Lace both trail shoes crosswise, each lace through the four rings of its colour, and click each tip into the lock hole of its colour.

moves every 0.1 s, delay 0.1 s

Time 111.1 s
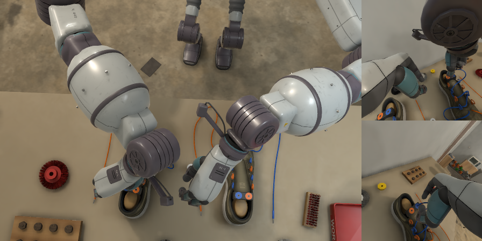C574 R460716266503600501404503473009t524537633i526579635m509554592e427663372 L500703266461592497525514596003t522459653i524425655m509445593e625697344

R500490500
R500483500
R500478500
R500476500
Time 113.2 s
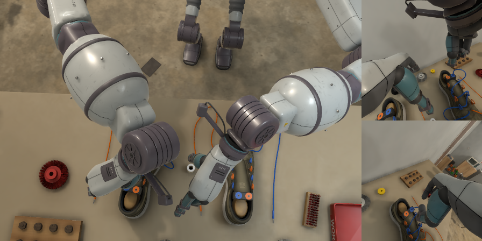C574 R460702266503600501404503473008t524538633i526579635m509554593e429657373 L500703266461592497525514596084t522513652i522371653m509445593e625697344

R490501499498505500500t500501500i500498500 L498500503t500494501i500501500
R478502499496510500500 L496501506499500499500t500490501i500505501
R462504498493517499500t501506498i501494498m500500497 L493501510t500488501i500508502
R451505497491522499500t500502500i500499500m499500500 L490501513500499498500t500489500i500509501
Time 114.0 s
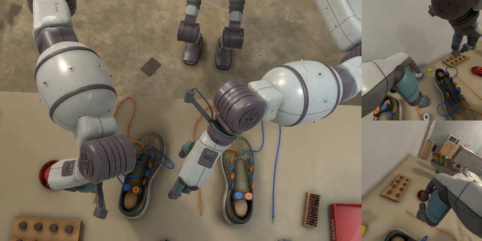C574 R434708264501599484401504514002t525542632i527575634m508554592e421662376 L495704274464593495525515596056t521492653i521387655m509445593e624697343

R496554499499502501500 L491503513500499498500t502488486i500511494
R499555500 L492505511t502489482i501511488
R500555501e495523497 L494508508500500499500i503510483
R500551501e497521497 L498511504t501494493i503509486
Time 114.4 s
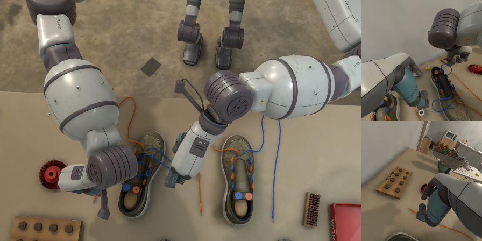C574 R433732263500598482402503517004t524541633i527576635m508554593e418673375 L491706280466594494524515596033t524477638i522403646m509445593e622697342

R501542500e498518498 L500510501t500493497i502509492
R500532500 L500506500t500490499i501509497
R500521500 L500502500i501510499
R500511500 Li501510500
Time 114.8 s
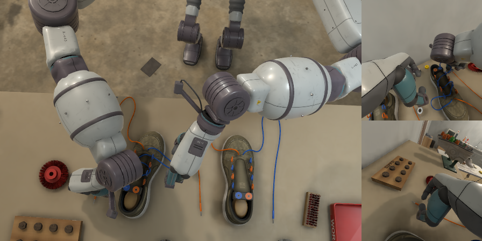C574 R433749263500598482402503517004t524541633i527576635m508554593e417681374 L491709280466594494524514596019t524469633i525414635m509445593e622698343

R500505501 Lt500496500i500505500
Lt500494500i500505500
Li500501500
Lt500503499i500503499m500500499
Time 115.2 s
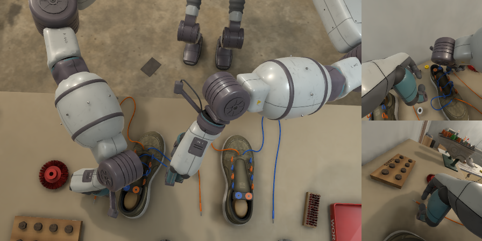C574 R433751264500598482402503517004t524541633i527576635m508554593e417682374 L491709280466594494524514596008t524463634i526422635m509445593e622698343

Lt500503500i500501500m499500500
Lt501500500i500502500
Lt500497500m500500501
L501500500t500495500
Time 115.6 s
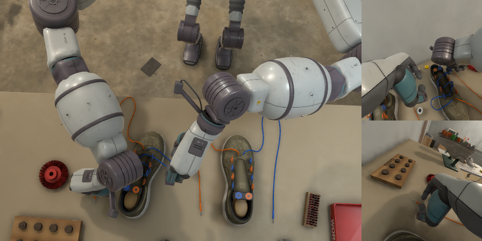C574 R433751264500598482402503517004t524541633i527576635m508554593e417682374 L491709280466594494524514596008t524463633i526424635m508446592e622698343

Lt500499500i500501500
Lt500497499i500504499m500500497
Lt500498500i500501500m499500500
Lt500498499i500502499m500500499
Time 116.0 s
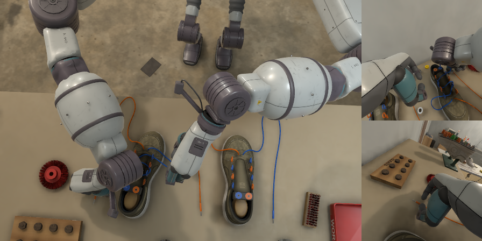C574 R433751264500598482402503517004t524541633i527576635m508554593e417682374 L491709280466594494524514596005t524461633i527425635m509445592e622699343

Lt500501500i500498500m500500502
R500501499 Lt500500501
R500503499500501500500 Lt500500501i500498501
R500504500
R500505500
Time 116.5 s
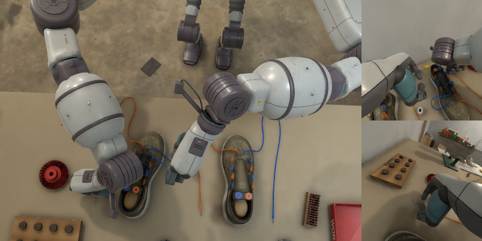C574 R433752263500598482402503518004t524541633i527576635m508554593e417683374 L491709280466594494524514596004t524459634i527425635m508446593e622699343

R500504500
R500504500
R501504500
R500505500
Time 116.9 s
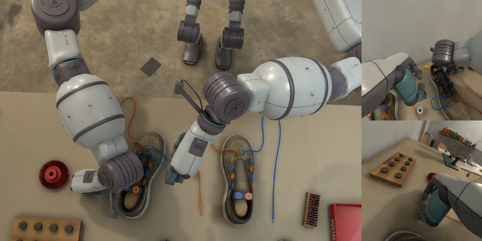C574 R433753263500598482402503518004t524541633i527576635m508554593e417683373 L491709280467594494524514596004t524459634i527424635m508446593e622699343

R500505500
R500504500
R500500500
Ri499500500
hold
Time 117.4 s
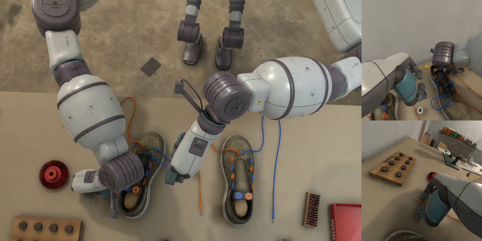C574 R433754263500598482402503518004t525541633i527576635m508554593e417684373 L491709280466594494524514596004t524459634i527424635m508446593e622699343

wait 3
Rt500502500i500499501
Rt500505500i501495501
R500501500
Rt500504500i501495500
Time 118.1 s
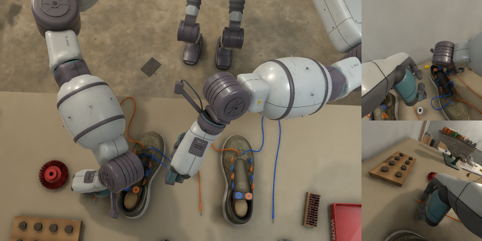C574 R433754263500598482402503518003t525541633i526576635m508554593e417684373 L491709280466594494524514596004t524459634i527424635m508446593e622699343

Rt499503500i500494500
Rt499503500i500495500
Rt499503500i500495500
Rt500504500
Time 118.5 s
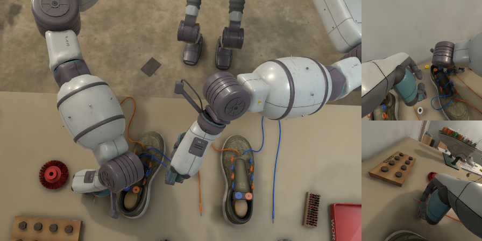C574 R433754263500598482402503518000t524547633i527568636m508554593e417684373 L491709280466594494524514596004t524459634i527424635m508446593e622699343

R500502499t500500499i500499499
Rt501502498i501497498m500500498
R500502500t501503498i501495497m500499496
R500501500t501505498
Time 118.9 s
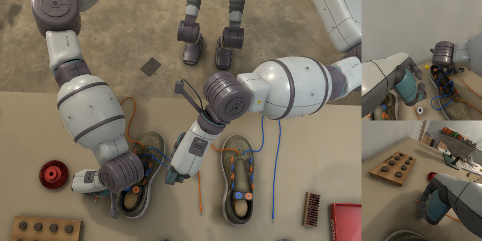C574 R433754263500598482402503518000t524547633i528567636m508554593e417684373 L491709280466594494524514596004t524459634i527424635m508446593e622699343

Ri501495497m500500496
Rm500500496
Rm500500496
Rm500500496
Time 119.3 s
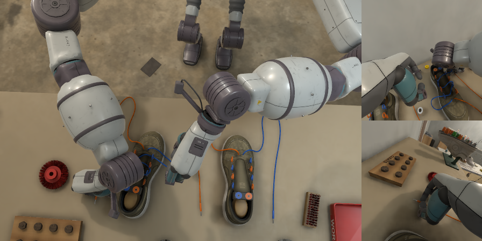C574 R433755263500598482402503518000t524548633i528567635m509554587e417684373 L491709280466594494524514596004t524459634i527424635m508446593e622699343

Rt501504498m500500496
Rt501505498m500500496
Rm500500496
Ri501494497m500501497
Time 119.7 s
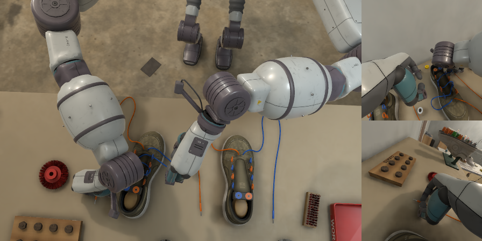C574 R433755263500598482402503518000t524548633i528567635m509554582e417684373 L491709280466594494524514596004t524459634i527424635m508446593e622699343

R500498500t501508496i501491495
R500493500t501509496m500502499
R500484499500501500500t501506497i501493496m500501499
R500477500500500500500t501504499i501496498
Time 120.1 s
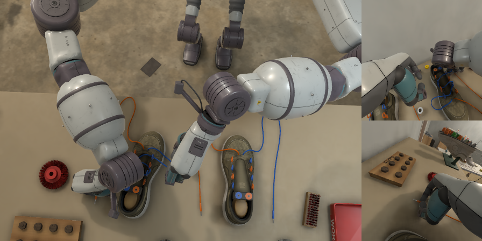C574 R433753263500598482402503518000t524548633i528566635m509555579e417684373 L491709280467594494524514596004t524459634i527424635m508446593e622699343

R501472504500496500500
R501471510499491499500t501504498
R502474518498483499500
R503479525497475499500i501495497
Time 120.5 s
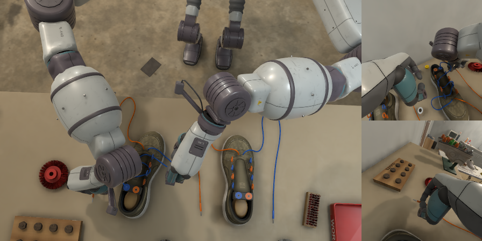C574 R433742265501598482401504512000t524548633i528566636m509556579e414678377 L491709280466594494524514596004t524459634i527424635m508446593e622699343

R504482530496471498500t501505497i501494496
R504484531496469497500t501506497i501493496
R506487529497469497500t501507497 L497502502499499499500
R508490526498469496500t501508496i501492495e465500543 L493506504499499498500
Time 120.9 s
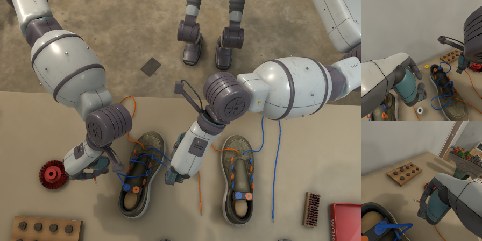C574 R435734277511597479404505471000t524548633i528566636m509556579e394674394 L491709280466594494525514596004t524459634i527424635m508446593e622699343

R511495521500469495500t502509496i502491495 L485513509497498495500
R513501517501469495500 L478518513496496493500
R515506515503469494500 L472522516495495492500
R516506513504470494500 L470523517494495491500
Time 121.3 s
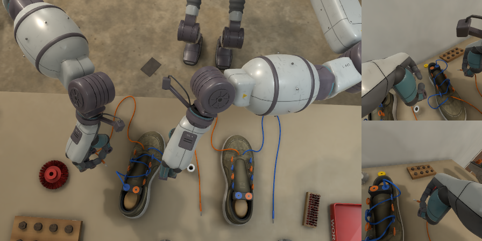C574 R441731287524596486428508432000t524548633i528566636m509556579e382675410 L486714284472596490522517596004t524459634i527424635m508446593e616698341

R517506511503471494500 L471522517494495491500e466496493
R517507510503474495500 L474521515495496492500e467495494
R517507506502481496500e499505500 L480518510497497495500
R517507501501489497500 L486516505498498497500
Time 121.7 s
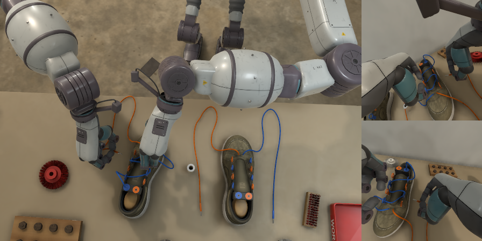C574 R448734293532595504463516409000t524548633i528566636m509556579e379680414 L474724291485597480518523596004t524459634i527424635m508446593e602697338

R514506499501495499500t501507496i501492495 L492511501
R510504498t500504498i500495497 L496507500
R505502499500500499500t500503498i500496497 L498504500
hold
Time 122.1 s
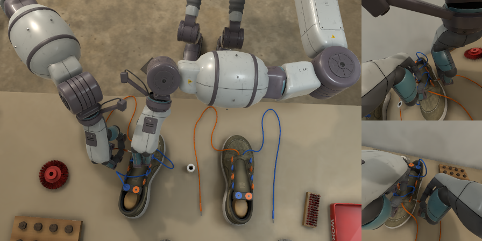C574 R454736294533594509473518405000t524548633i528566636m509556579e380681412 L470729292488597478517524596004t524459634i527424635m508446593e596699337

hold
hold
R501500500 L500501499
R502500499499499501500 L500503499500501501500
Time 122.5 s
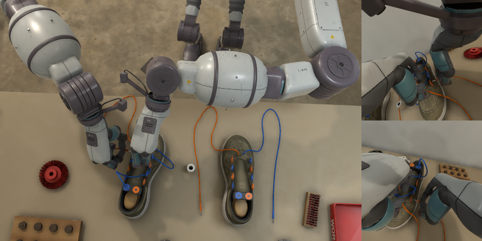C574 R455737294534594508473518405000t524548633i528566635m509556579e380681412 L469729292488597478517524596004t524459634i527424635m508446593e596699337

R505500499 L499505500
R507499499499500500500 L497506499499501501500
R509499498 L496507499
R509499497 L496507499
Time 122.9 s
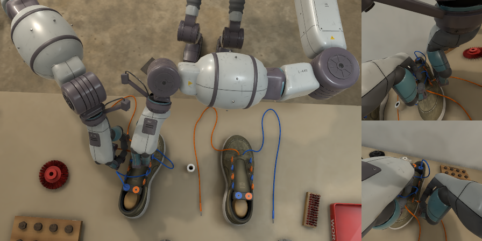C574 R456736293533594508474517405000t524548633i528566635m509556579e380681411 L469731292487597478517524595004t524459634i527424635m508446593e596701338

R508499498 L496507499
R507499498 L496507499
L497506500e497499500
R502500500 L498504500
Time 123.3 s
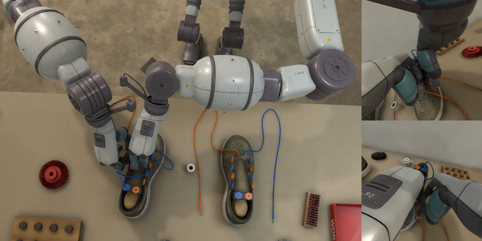C574 R460736292534594507474517405000t524548633i528566635m509556579e382681409 L467734291487596477518525595004t524459634i527424635m508446593e595703337

L499501500
hold
hold
hold
Lt500498500i500502500
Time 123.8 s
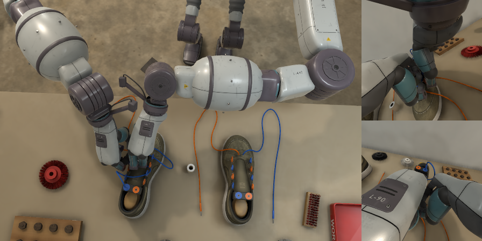C574 R461736292534594507474517405000t524548633i528566635m509556579e382680409 L466735291487596477518525595004t524459634i527424635m508446593e595703338

Lt500494500i500505500
hold
Li501505500
Lt500497500i501505500
Lt500497500i501505500
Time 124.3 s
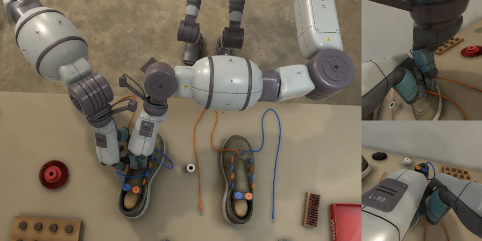C574 R461736292534594507474517405000t524548633i528566635m509556579e382680409 L466735291487596477518525595000t524454634i527429636m508446593e595703338

Lt500496500i500505500
Lt500496499i500505499
Lt500499499i500502499
Lt500496498i501504498m500500498
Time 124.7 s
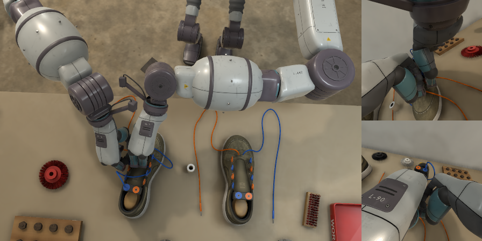C574 R461736292534594507474517405000t524547633i528566635m509556579e382680409 L466735291487596477518525595000t524451634i528434636m508446593e595703338

Li501505497m500500496
Li501504498
Li501505497m500500496
Li501504498m500500497
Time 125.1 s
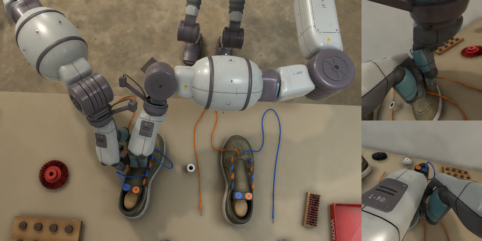C574 R461736292534594507474517405000t524547633i528566635m509556579e382680409 L466735291487596477518525595000t524451634i528434636m508445590e595703338

Rt501502499i501497499
Rt500501500i500499500
Rt500499500i500501500
hold
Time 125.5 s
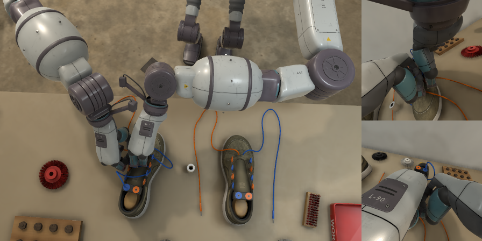C574 R461736292534594507474517405000t524547633i528567636m509556579e382680409 L466735291487596477518525595000t524451634i528434636m508445587e595703338

Rt500498500i500502500 Lt501495497i500505497m500500498
Rt500498500i500502500
Rt500495500i499505500 Lt502494496i501506496m500500497
Rt500495500i499507500m500499506
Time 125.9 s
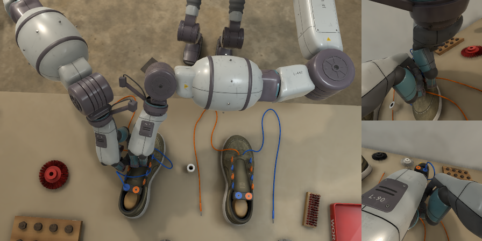C574 R461736292534594507474517405000t524545633i528569636m509556579e382680409 L466735291487596477518525595000t523451633i528434636m509445585e595703338

Rt500497500m500500507 Lt502492496i502507496m500500497
Rm500500507
Rm500500507 Li501508496m500499497
Rm500500506 Lt502491495i501509495
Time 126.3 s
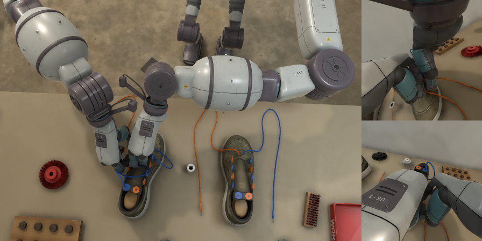C574 R461736292534594507474517405003t524541633i527575636m509555586e382680409 L466735291487596477518525595000t524451633i529434636m509445582e595703338

R499499500m500499506
R497498500m500500503 Lm500500498
R495495500
R493493501 L500500500500500499500
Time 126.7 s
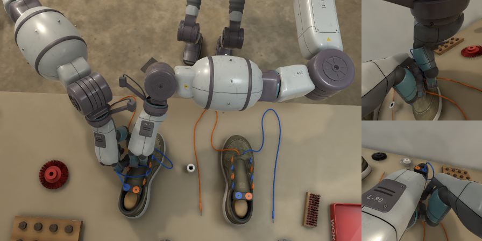C574 R460735292534594507474517405003t524542633i527575636m509554592e382680409 L466735291487596477518525595000t524451633i529435636m509444580e595703338

R490492502 L501499500500500498500
R488492502 L503498499500500496500
R486492502 L505497499499501494500
R485492502 L505497498499501493500
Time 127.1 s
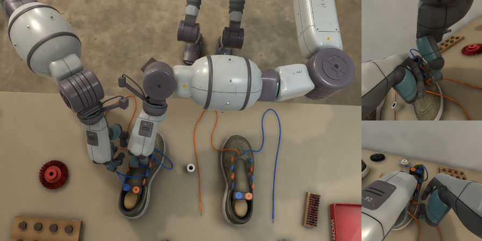C574 R455732293534594507474517405003t524542633i527575636m509555592e380680412 L467735291491597477519524595000t524451633i529435636m509445579e594701337

R484492502e495496509 L506496498499500493500
R485493502 L505496499498500493500
R487494502 L505496499498501493500
R489496502 L503499499499501495500
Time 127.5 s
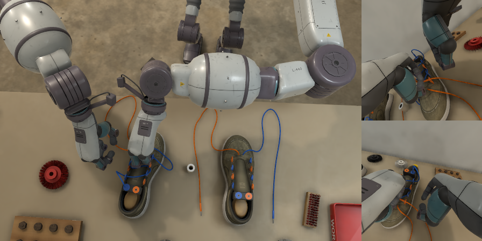C574 R449729294534594507474517405003t524542633i527575636m509555592e378679415 L470733290501597475522525594000t524451633i529435636m509445579e593697337

R493497501 L502499499500500497500
hold
hold
hold
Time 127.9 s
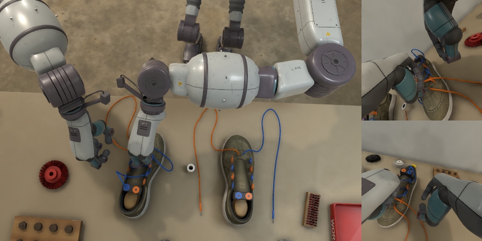C574 R446728294534594507474517405003t524542633i527575636m509555592e377679417 L471733290505597474524524594000t524451633i529435636m509445579e592695337

hold
Ri500501501
Rt501494507i498508509
Rt501480517i496526518
Rt500460520i495544516
Rt498457513i497540508
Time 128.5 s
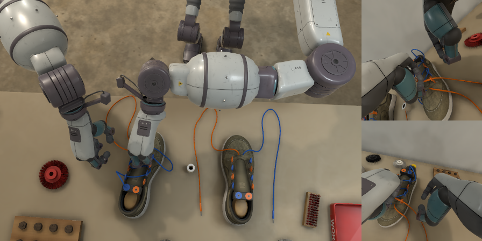C574 R446728294534594507474517405015t524535641i524585646m509555592e377679417 L471733290505597474524524594000t524451633i529435636m509445579e592695337

Rt498467503
Rt498482498i501512498
Rt499491498
Ri500503499
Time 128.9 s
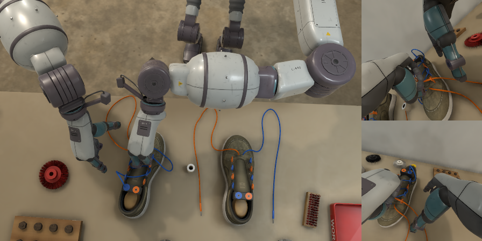C574 R446728294534594507474517405077t523493654i521625654m509555592e377679417 L471733290505597474524524594000t524451633i529435636m509445579e592695337

hold
Rt499502501i499497501
Rt500506501i500493501 L501499500
Rt500509501i500490501 L503498499
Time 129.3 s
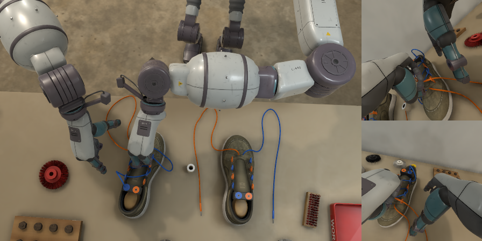C574 R446728294534594507474517405085t522487652i521628653m509555592e377679417 L471733290505597474524524594000t524451633i529435636m509445579e592695337

Rt500511501i500490500 L505497498
Rt500511501i500490500 L507496497
Ri500490500 L508496497
R501498499498500500500i500489500 L508496497501500501500
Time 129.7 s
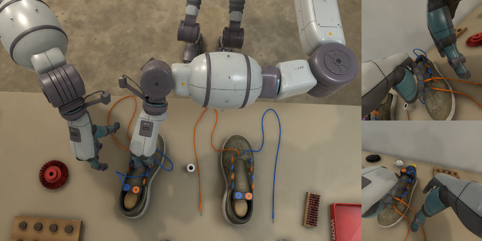C574 R446728294534594507474517405066t522498654i521615654m509555592e377679417 L473732289505597474524524594000t524451633i529435636m509445579e594695337

R502496499496500501500t500501498i500489500 L506496496502499503500
R503493499494500501500t500505499i500489500 L504495495504499505500
R503489500490500501500t500508499i500489500 L501494495506499508500e507502500
R501487500488500501500t499510499i500489500 L499495495507498509500
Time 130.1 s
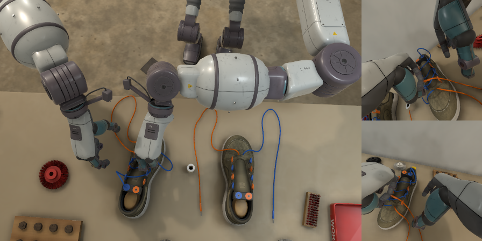C574 R447726294533594502474511404054t522504654i522601654m509555592e377679418 L476730287501597477522522595000t524451633i529435636m509445579e597696338

R499487501487501501500t500511500i501489500e493499515 L498495495507497510500
R501487500487501501500t499511500i501489500e493500514 L498494495507497511500
R505487499487501501500t500512500i501489500e495502510 L499495495507498511500
R509487498487500501500t500511500i501489500 L499496495507498510500
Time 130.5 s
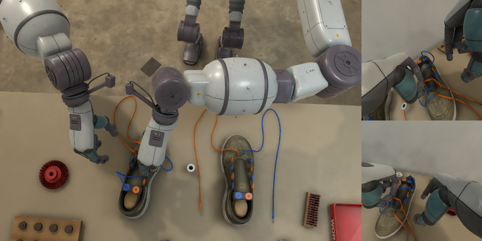C574 R447720293531594484473493404034t521516653i522588655m509555592e373680424 L474727286487598488516514598000t524451633i529435636m509445579e600698338

R511487497487500502500t500510500i501491500 L498496494507497510500
R514488496487501502500t500510500i500496500 L498496495507497510500
R519490495488501501500t500510500i500497500 L498496496507498510500
R521492494490500501500t500511500 L499496495506498509500
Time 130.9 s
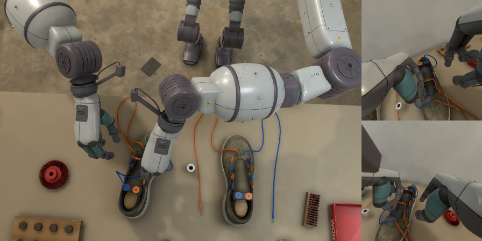C574 R452714291528590466472473408016t521529653i524576655m509555592e373681426 L473725284473596498511505599000t524451633i529435636m509445579e601703338

R517497494492500500500t501500500i500498500 L500498496504499506500
R513504494495500500500t501503499i501493499m500500499 L500499498502500503500
R511510495t500501500i500499500m500500501 L499499500501500502500
R510510495t500504500i500501500
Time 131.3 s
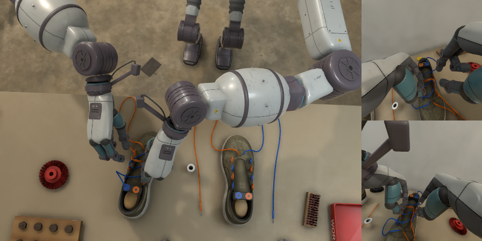C574 R459713288527585455472462412008t522535653i524574655m509555592e374683422 L472724283464593504509499600000t524451633i529435636m509445579e603706339

R507508495t499503501m500500501e504500492
R505505497t500501500i500499500e503498495 Le501498500
Rt500506498i501493498m500500497
Rt500502500i500501500m500499500
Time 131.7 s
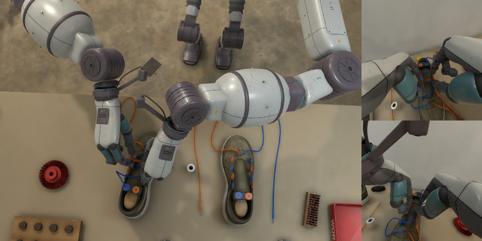C574 R463716286527585455473462412005t522539653i524574655m509555593e375684419 L472725283463593504509499600000t524451633i529435636m509445579e603706339

Rm500500501
Rm500500501
hold
hold
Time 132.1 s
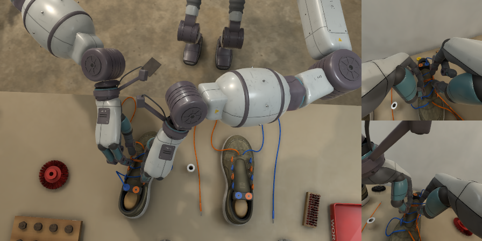C574 R463716286527585455473462412003t522541653i524574654m509554593e376684419 L472724283463593504509499600000t524451633i529435636m509445579e603705339

R501500500
R502502499500501501500
R504504498501501501500
R506505497501501502500
